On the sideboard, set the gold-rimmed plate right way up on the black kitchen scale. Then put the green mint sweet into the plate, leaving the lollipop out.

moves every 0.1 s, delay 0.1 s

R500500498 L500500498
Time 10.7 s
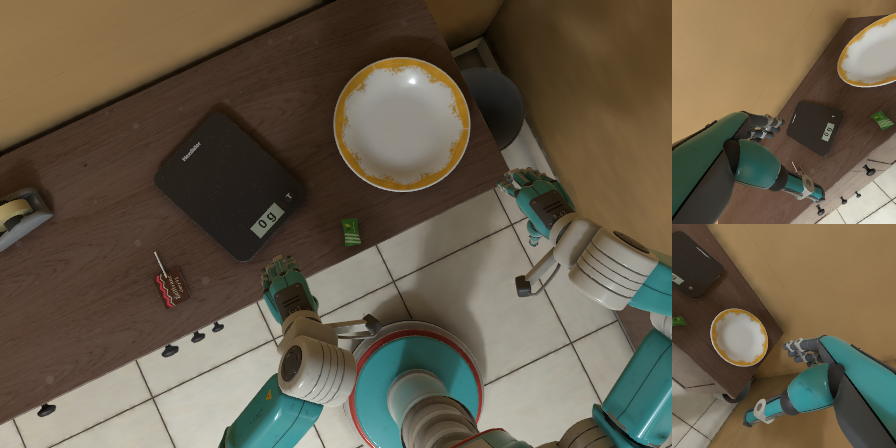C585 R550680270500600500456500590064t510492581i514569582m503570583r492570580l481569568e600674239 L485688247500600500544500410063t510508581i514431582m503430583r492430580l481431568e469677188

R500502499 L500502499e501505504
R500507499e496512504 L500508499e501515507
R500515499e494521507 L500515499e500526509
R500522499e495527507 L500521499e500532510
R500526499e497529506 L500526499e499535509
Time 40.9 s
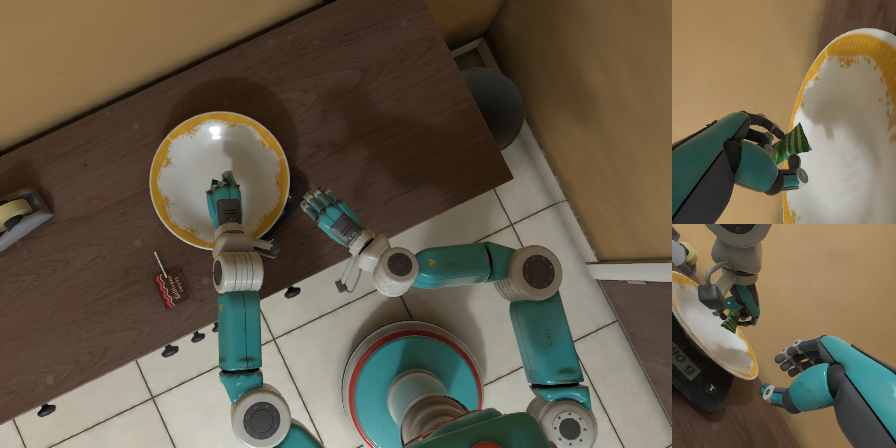C585 R487735276451572549443431544023t510515582i514547582m502547583r491548580l482549572e568731250 L451743284462584539494540409012t511483572i510451573m504470541r494472537l486472533e470720200

hold
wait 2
R501500500 L503499496
L504499495
R501500500
hold
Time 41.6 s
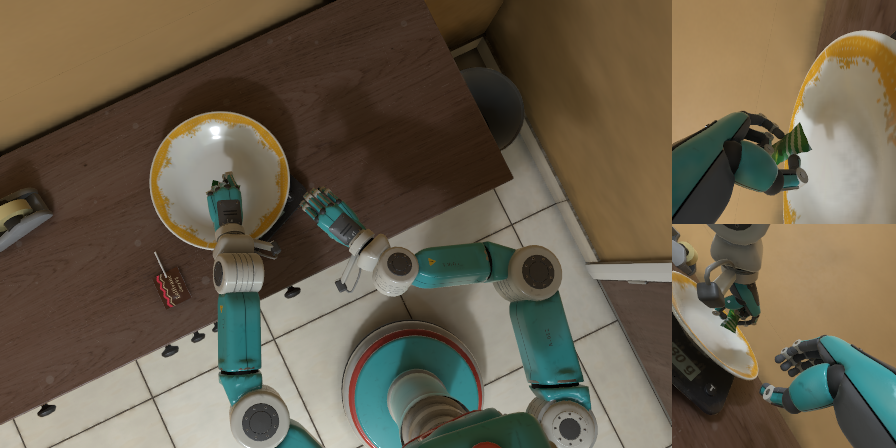C585 R487735277451572549443431544023t510515582i514547582m502547583r491548580l482549572e568731250 L451743283462584540494540409012t511483572i510451573m504470541r494472537l486472533e470720200

hold
L502505497e502502503
L503510497e502504502
L503514497e502505502
L503516497e502508504
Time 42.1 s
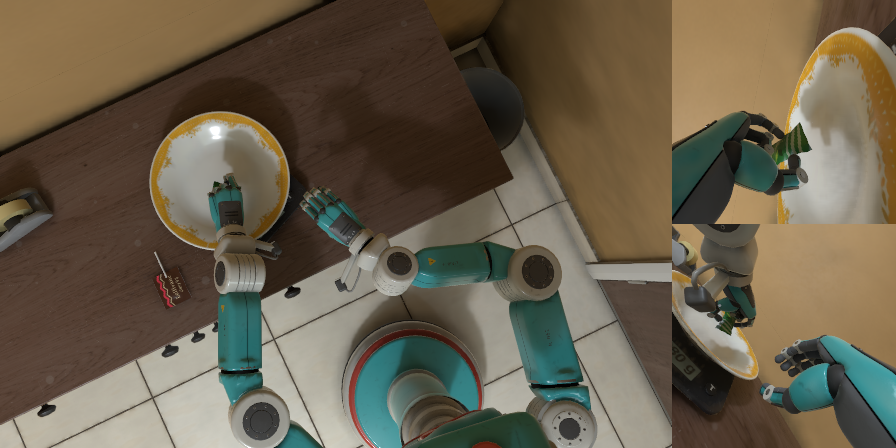C585 R487735277451572549443431544023t510515582i514547582m502547583r491548580l482549572e568731250 L451747283462584539494540409012t511483572i510451573m504470541r494472537l486472533e470720200

L503515498
L502511498t500496499i501505498
L502505497t500499500i500502500
Lt500501500i500499500
Lt500503500i500497500
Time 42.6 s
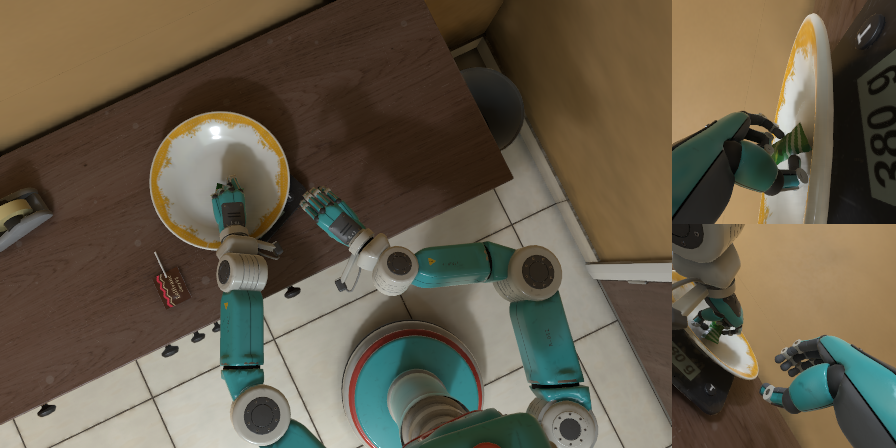C585 R487735277451572549443431544023t510515582i514547582m502547583r491548580l482549572e568731250 L451752284462584539494540409013t511484572i510450573m504470541r494472537l486472533e470723200

hold
Lt499504500i500499500m500501502r500500501l500500501
Lt499504500m500500504r500501503l501502502
Lm500500504l500501502
Lt500503500m500500504r500502503l500501504
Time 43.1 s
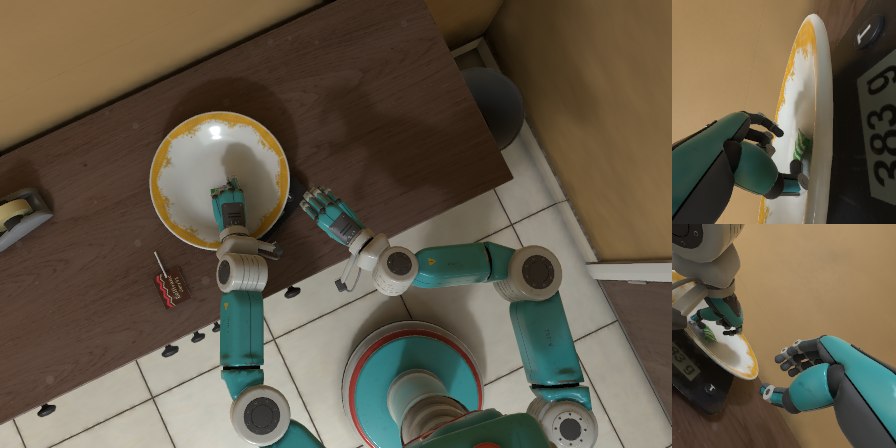C585 R487735277451572549443431544023t510515582i514547582m502547583r491548580l482549572e568731250 L451752283462584539494540409018t511488572i510448573m504471544r494473539l486473535e470723200

Lm500501503r500500503
Lt500501500m500501503r500500503
L503500497l501501502
hold
hold
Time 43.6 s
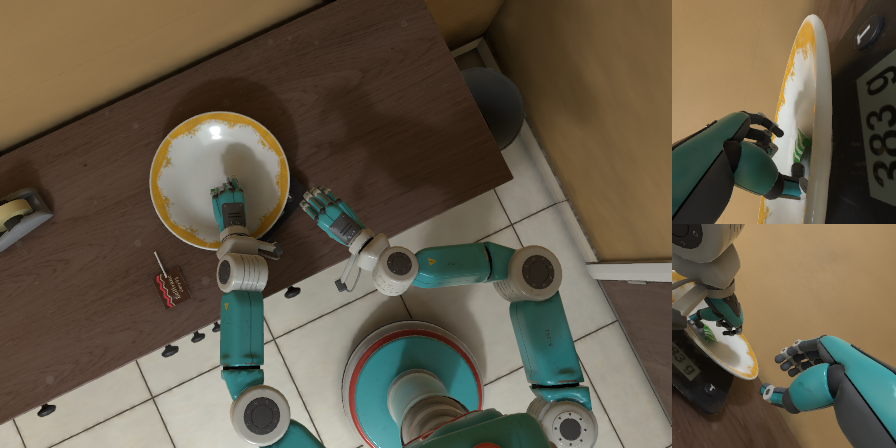C585 R487735277451572549443431544023t510515582i514547582m502547583r491548580l482549572e568731250 L451752283462584539494540409020t510490572i510448573m504471549r494473543l486475539e470723200

hold
L502495497
L502489497
L503481496
L505474494
L508472486
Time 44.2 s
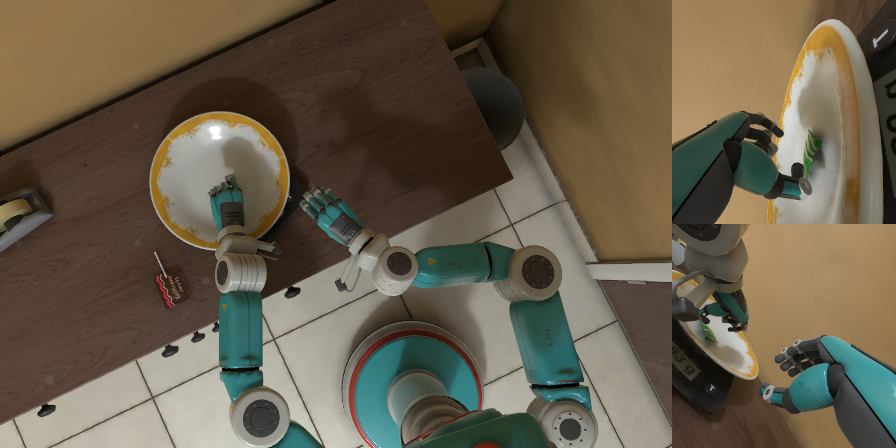C585 R487735277451572549443431544023t510515582i514547582m502547583r491548580l482549572e568731250 L451747283462584539494540409020t510490572i510449573m504471549r494473543l486475539e470721200

L512472477
L516473468
L519475462e486485468
L521477460e489486469
L521478461
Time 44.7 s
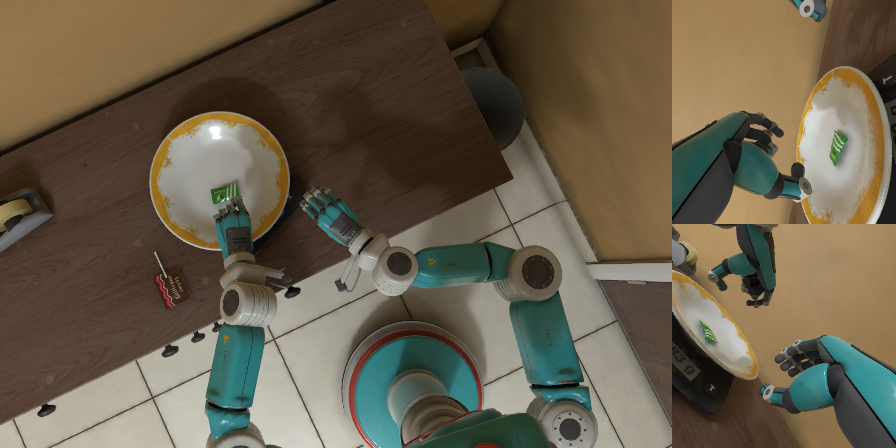C585 R487735277451572549443431544023t510515582i514547582m502547583r491548580l482549572e568731250 L457733271462583540494540409020t510490572i510449573m504471549r494473543l486475539e463712187

L518480467
L514484473
L510489481
L507493488
hold
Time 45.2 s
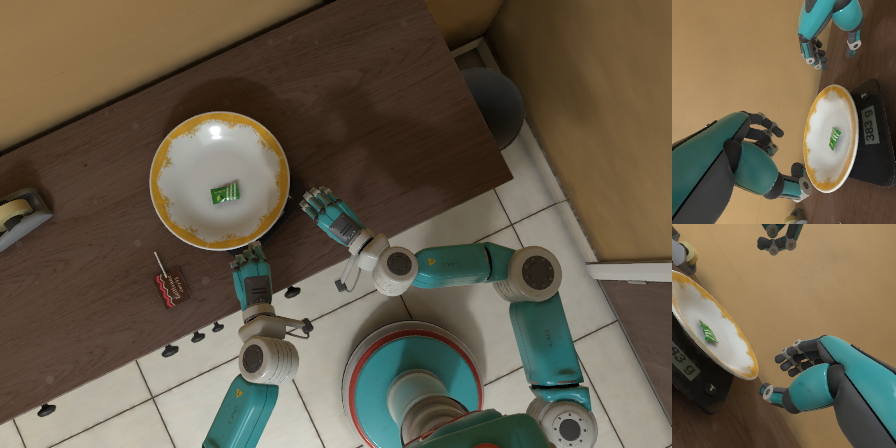C585 R487735277451572549443431544023t510515582i514547582m502547583r491548580l482549572e568731250 L465724255462583540494540409020t510490572i510449573m504471549r494473543l486475539e460709174

hold
L502499499
hold
hold
hold
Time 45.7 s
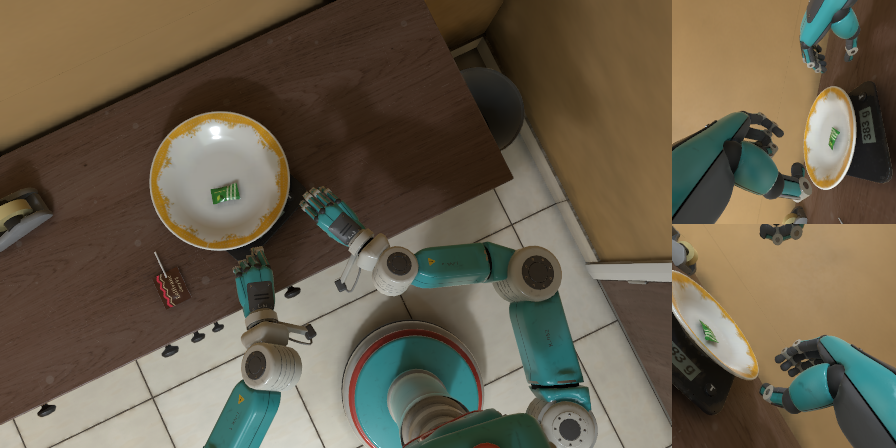C585 R487735277451572549443431544023t510515582i514547582m502547583r491548580l482549572e568731250 L465723254462584539494540409020t510490572i510449573m504471549r494473543l486475539e459708173

hold
hold
hold
hold
hold
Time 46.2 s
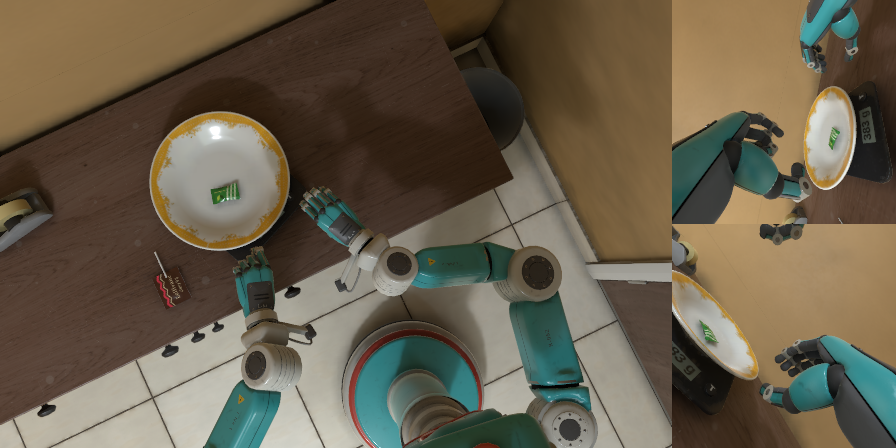C585 R487735277451572549443431544023t510515582i514547582m502547583r491548580l482549572e568731250 L465723254462584539494540409020t510490572i510449573m504471549r494473543l486475539e459708173

done
